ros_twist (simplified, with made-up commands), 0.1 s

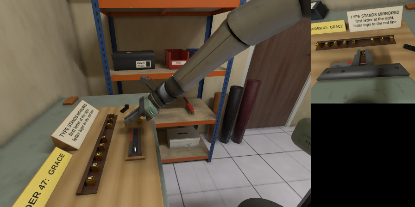R 718 -189 84, 82 0 -57, 0 -100 0, 13. Camera 653 271 376, -8 -89 -44, -99 10 -2

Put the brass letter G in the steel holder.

twist: {linear: {x: -0.086, y: 0.007, z: -0.029}, angular: {x: 0.00, y: 0.00, z: 0.00}}
gripper: {position: 0.010}
